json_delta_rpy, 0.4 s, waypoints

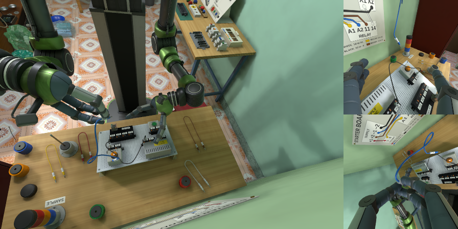R 532 16 455, 14 69 -71, -13 -70 -70, 0, tips 0 -7 144, 12 8 146, -12 0 143. L 470 108 248, 67 -66 -34, -70 -71 1, 126, tips 0 74 146, 12 -73 147, -12 -72 147. Base. Camera 733 119 801, -49 16 -86, 9 99 13

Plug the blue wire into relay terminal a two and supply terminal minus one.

{"right": {"thumb": {"thumb_x": 0.0, "thumb_y": 11.5, "thumb_z": -5.4}, "index": {"index_x": 0.0, "index_y": -18.7, "index_z": -9.9}, "middle": {"middle_x": 0.0, "middle_y": -6.5, "middle_z": -3.1}}, "left": {"position": {"x": 16.3, "y": -11.6, "z": 1.6}, "rotation": {"roll": -7.3, "pitch": 8.8, "yaw": 1.1}, "grip": 0.74, "thumb": {"thumb_x": 0.0, "thumb_y": -19.1, "thumb_z": 0.2}, "index": {"index_x": 0.0, "index_y": 20.9, "index_z": 0.2}, "middle": {"middle_x": 0.0, "middle_y": 20.7, "middle_z": 0.4}}, "base": {"forward": 0.1, "left": 0.0, "turn_left": 0.0}}
